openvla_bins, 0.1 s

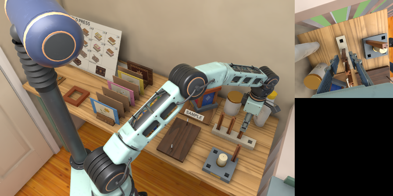R 443 117 1083, 3 68 73, -51 64 -57, 41. Base. Camera 1846, -3 -68 -73

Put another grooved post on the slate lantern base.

128 128 128 128 128 128 2 128 128 128
